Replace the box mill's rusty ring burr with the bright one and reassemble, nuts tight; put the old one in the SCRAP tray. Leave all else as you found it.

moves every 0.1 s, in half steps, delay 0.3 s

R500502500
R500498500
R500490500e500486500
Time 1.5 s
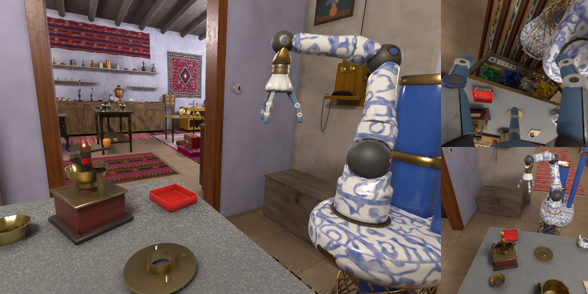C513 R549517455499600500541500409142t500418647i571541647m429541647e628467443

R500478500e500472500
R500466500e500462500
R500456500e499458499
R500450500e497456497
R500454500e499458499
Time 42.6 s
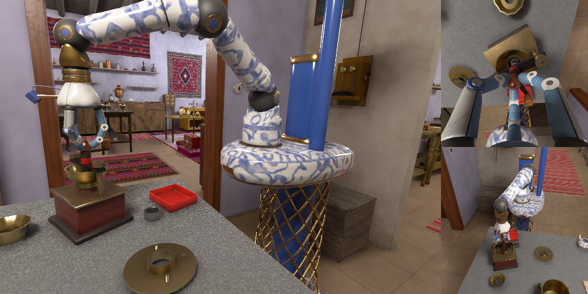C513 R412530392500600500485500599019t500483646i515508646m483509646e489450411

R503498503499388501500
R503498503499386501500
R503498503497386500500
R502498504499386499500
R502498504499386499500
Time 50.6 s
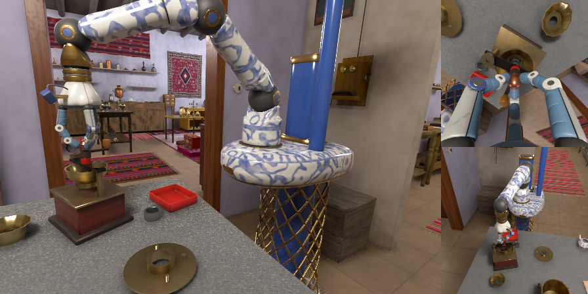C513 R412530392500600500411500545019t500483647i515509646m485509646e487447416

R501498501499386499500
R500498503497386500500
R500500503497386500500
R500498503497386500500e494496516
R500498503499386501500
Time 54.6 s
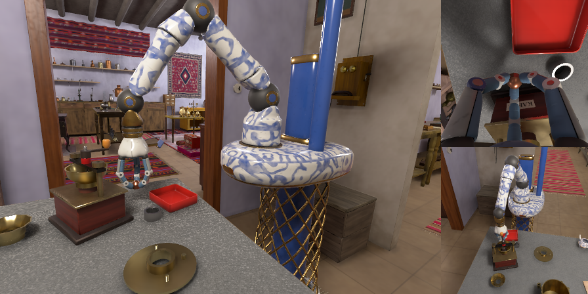C513 R433573420500600500511500401019t500483647i515509646m485508647e477446433

Rt500499500i501500500m499500500
Rt500499500i501501500m499501500
Rt500499500i501501500m498501500
Rt500498500i502501500m498501500
Rt500495500i505503500m494503500
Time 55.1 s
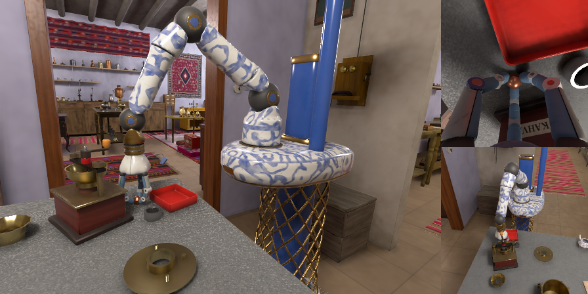C513 R433580421500600500502500400022t500481647i517509646m484509647e475450431

Rt500492500i507504500m492504500
Rm494504500
hold
hold
hold
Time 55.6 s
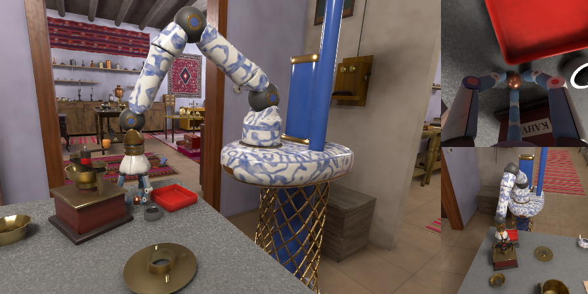C513 R433580420500600500502500400038t500473647i523513646m476513647e475450431

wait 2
R500478500
R500448500500504500500e530464503
R500414500500520500500e550444505
R499390499499540499500e564436507
R497376497497560500500e572436504
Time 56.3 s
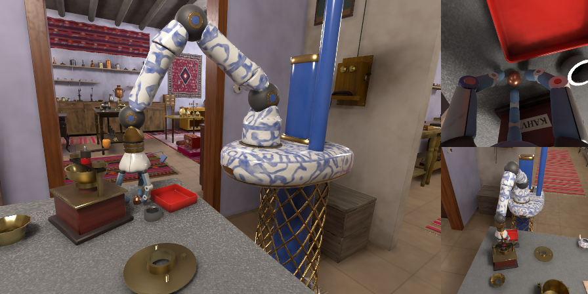C513 R433575420500600500501500400041t500472647i525514646m475514647e478446432

R494372495497574500500e574442505
R491370489499578499500
R487372485499580499500
R480374474499580499500
R471386463499580499500
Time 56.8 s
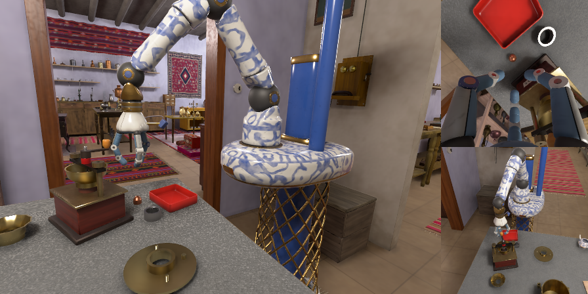C513 R432542419498600498448497415041t500472647i525514646m475514647e496430434

R453426438497580497500
R437474415497580497500
R431522410497578497500
R437548418496574499500
R458550445496552499500
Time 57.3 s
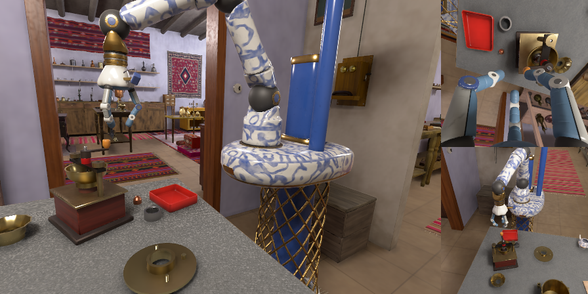C513 R422517406497600497404496473041t500472647i525514646m475514647e498431428

R480542471497528500500
R492528490
R497516497
hold
hold
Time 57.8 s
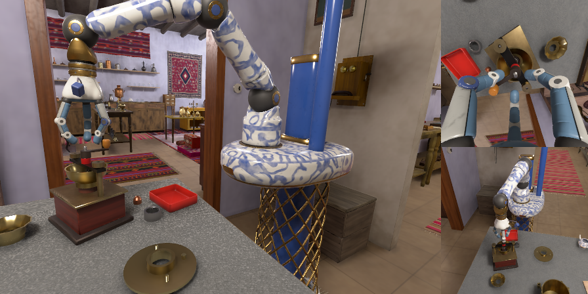C513 R413527393497600495401497513041t500472647i525514646m475514647e489443418

hold
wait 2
R500514500500490500500
R500528500500480500500t500504499i498499500m503498499
R500532497500484500500t500506499i496498500m505497499
R500530497t500506500m505497500
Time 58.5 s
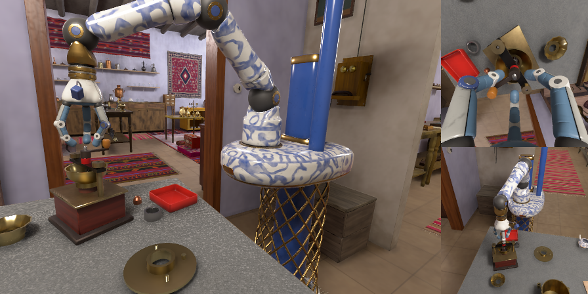C513 R412528393496600495401497512041t500472647i525514646m475514647e489444418

R500520500t500504500i496498500
Rt500504500i496498500m504498500
Rt500505500i496498500m504497500
Ri496498500m504497500
Rt500505500i496498500m504497500
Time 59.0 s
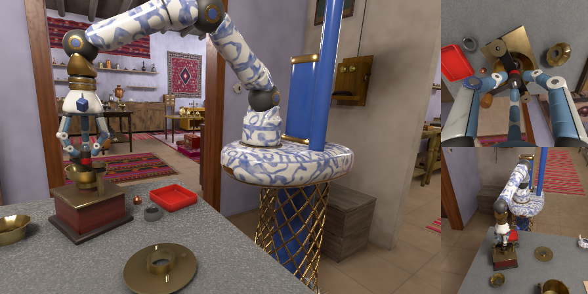C513 R412535392497600495400497503029t500479646i520512646m480512647e487446417

Rt500500499i496497500m505498500
Rt500504498i495497497m505497497
Rt500512494i485491491m515491491
Rt500520490i477487485m523487484
Rt500522488i475486483m525486482
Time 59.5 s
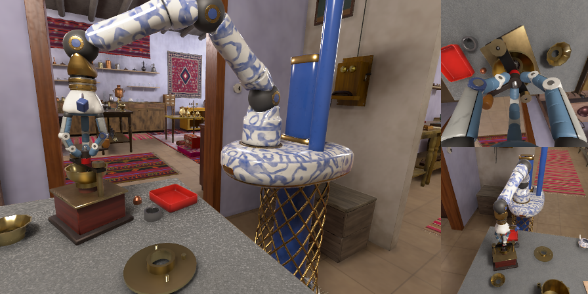C513 R412534392497600495400497503021t500482647i517509647m485509647e487445417

R500500500t500521489i476486484m524486483
R501488501
R501472501
R501462501m523485484
R507458501
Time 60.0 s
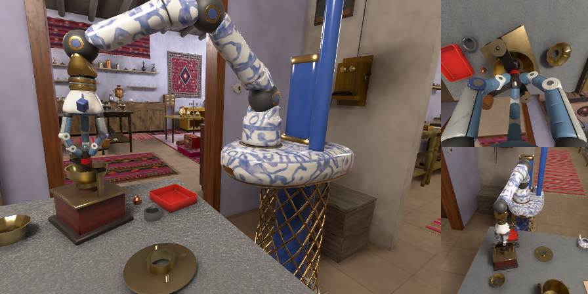C513 R412534392497600495400497503017t500484646i515509646m487508646e488445418

R534458493499500501500
R564470483497500503500
R592508473496500502500e568454500
R608550468496500502500
R610576465496500502500
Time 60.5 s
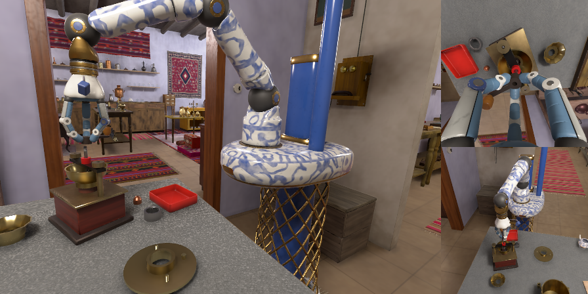C513 R417524391496600494400496503017t500484646i515509646m487508646e495437420

R606584470496500502500
R599594471496502502500
R588600475494502503500
R577612478494500503500i477485484m522484484
R563618484494500503500
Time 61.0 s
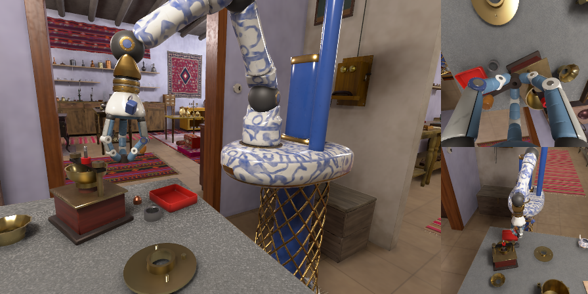C513 R445540383493599489400494503017t500484646i515509646m487508646e509431418

R542618490496500502500
R524610495496500502500
R508582497
R500550497497500500500t500516492i482489490m518488489
R498522496t500506498i494496497m506496497
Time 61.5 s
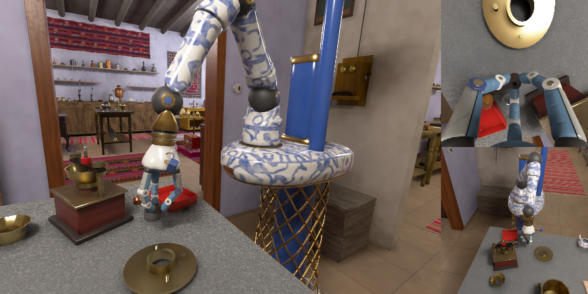C513 R462570378491598485400491504017t500484646i515509645m486508646e501441409

R499508499t500499500i501500500m499500500
Rt500499500i501501500m499501500
Rt500498500i501501500m499501500
Rt500498499i501501499m499501499
Rt500494500i505502500m495503500
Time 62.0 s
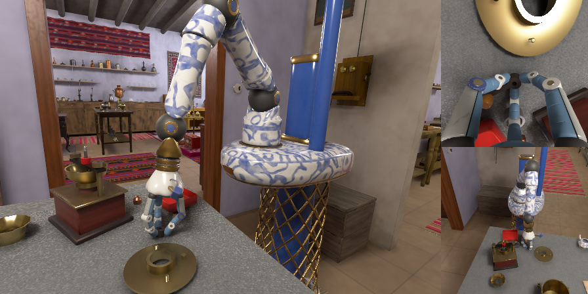C513 R462579377490598484401491504020t500482647i516510646m485509646e496445409

Rt500491500i508504500m492504500
Ri506503501m493504501
Ri504502501
hold
Rm499501500
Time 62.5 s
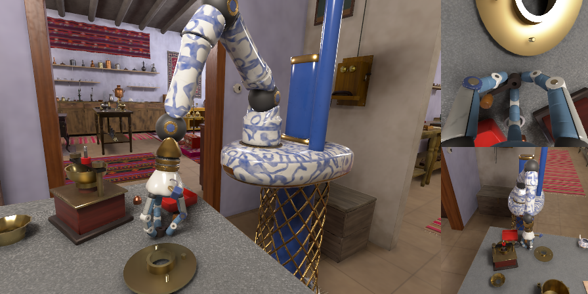C513 R462580377490598484401491504035t500474647i522513646m479512646e496446409

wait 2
R502478504
R502450507500502500500
R497414506501510499500
R487386505503522494500
R473372505504532490500
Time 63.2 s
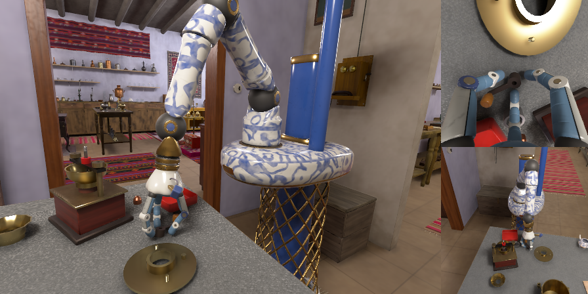C513 R463576378490598484401491504040t500472647i524514647m476514647e499442410

R455372511507540490500
R434382516507544490500
R420392519507544490500
R403406526508544491500
R391420528507544493500
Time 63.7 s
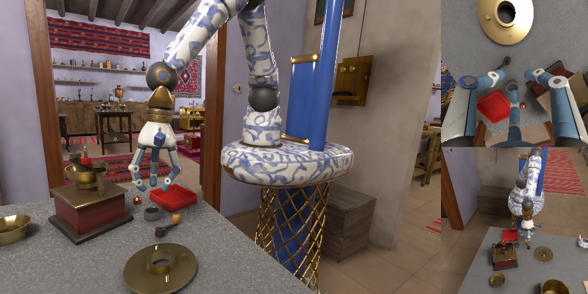C513 R456544380493599488405497530041t500472647i524514647m476514647e515430416

R380436531507544493500
R377456534507542493500
R388506531508540494500
R409552525507538495500
R445566515504524498500e450560481
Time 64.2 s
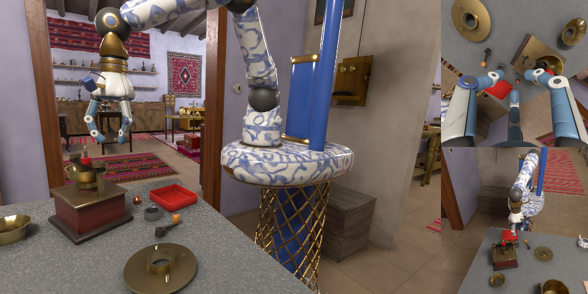C513 R428521388498600496425501566041t500472647i524514647m476514647e501438414

R480554507501510501500
R497534500
R500518500
R499510501
hold
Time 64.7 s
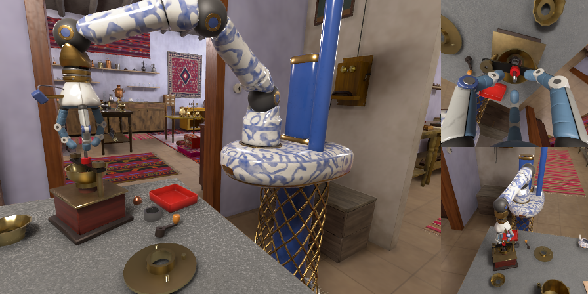C513 R412531392500600500442500581041t500472647i524514647m476514647e489451409

hold
hold
hold
R500512500
R499522499t500503500i497499500m502498500
R499526499t500505500i495498500m504497500
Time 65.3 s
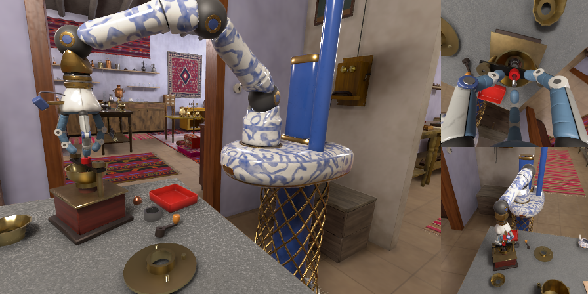C513 R412533392500600500442500581041t500472647i524514647m476514647e489451409

R500524500t500505500i495497500m504497500
R500516500t500505500i496497500m505498500
Rt500505500i496497500m505498500
Rt500505500i495497500m505497500
Rt500505500i495497500m504497500
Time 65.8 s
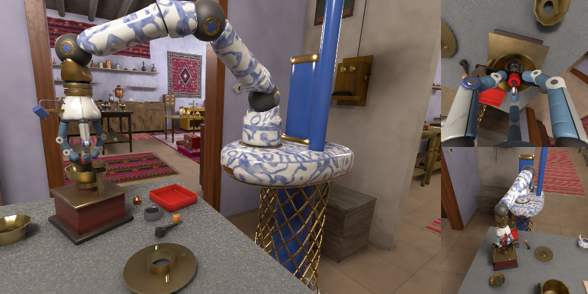C513 R412538392500600500441500581030t500478647i519511647m480511647e488453408

Rt500505500i495497500m505497500
Rt500505500i495497500m501500500
Rt500503498i495497497m505497497
Rt500509495i488493492m513492492
Rt500511494i485491491m516490491
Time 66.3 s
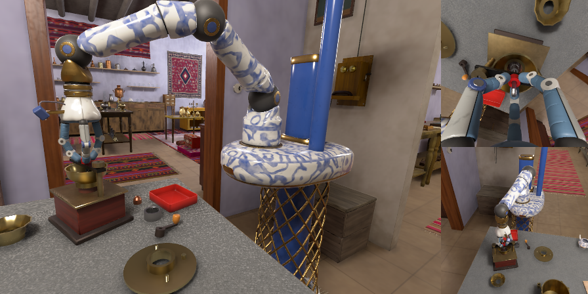C513 R412538392500600500441500581018t500484647i514508648m484509648e488453408

Ri486492492
R500498500m515492492
R500480500
R500460500
R500448500
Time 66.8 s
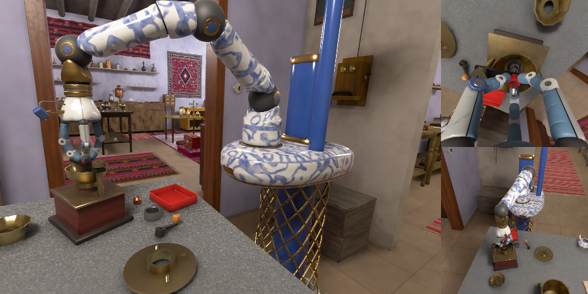C513 R412538392500600500441500581016t500484646i513507646m485508646e488453408

R506444497
R532446483
R562456467
R591484453
R605518444t500511494i486492492m515491492
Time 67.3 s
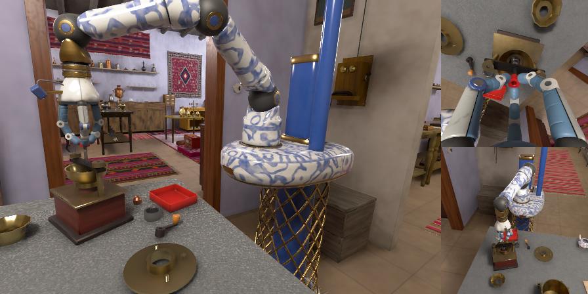C513 R414524390500600500442500581016t500484646i513507646m485509646e492447410

R594562450t500513493i484491490m517490490
R573596461t500514493i482490489m519488489e538510467
R551620474501502499500t500515492i481489488m520488488
R535630483
R521634492
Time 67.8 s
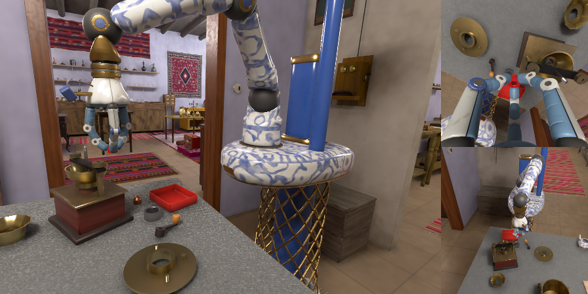C513 R438534378500600500441500581015t500485646i513507646m485508646e508441405

R513632495
R508624497
R504608498
R501578501
R500548500t500511495i486492492m515491492
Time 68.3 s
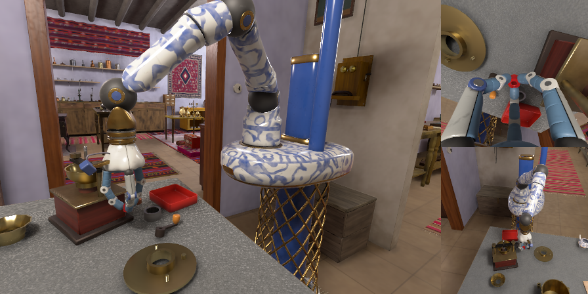C513 R444568375500600501442500581015t500485646i513507646m485508646e503456395

R500522500t500504499i495497498m505497498
Rt500499500i501500500m499500500
Rt500499500i501501500m499501500
R500504500t500498499i501501499m499501499
Ri502501500m499501500
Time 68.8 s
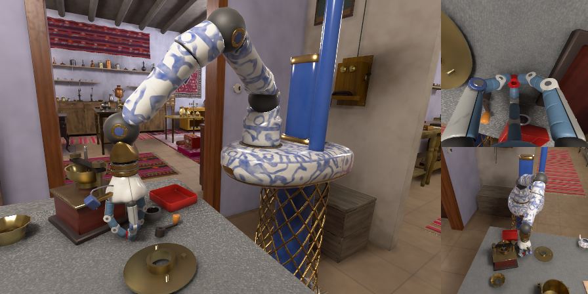C513 R444580375500600500442500581018t500484646i514508646m484509647e500462393

Rt500494500i506503500m495503500
Rt500490500i510505500m492505500
Rt500491501i508505500m493504500
Rm496502500
hold
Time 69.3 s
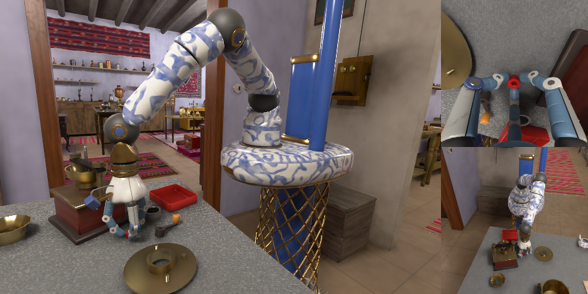C513 R444580375500600500442500581031t500477646i519511646m479512646e500462393

hold
R500484500
R500462500500506500500t500502500i498499500m502499500
R499430501500530500500t500504499i496497499m505497499
R497404503500558500500t500502500i499499500m502499500e544456505
R494392503501582499500t500505498i495497498m505497498
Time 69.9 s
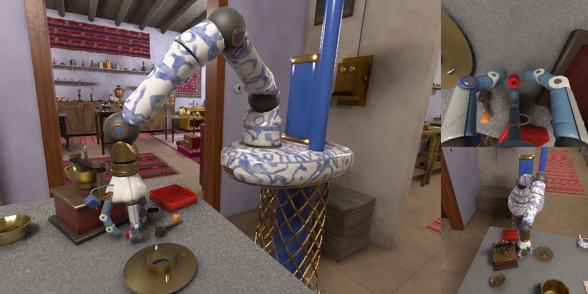C513 R444578374500600500442500582041t500472647i524514646m475514646e501460394

R490390502501598499500t500499501i501500501m499501501
R485388505503606500500t500499501i501501501
R479390508503606500500t500498501
R464398513503606497500
R446412521503606497500
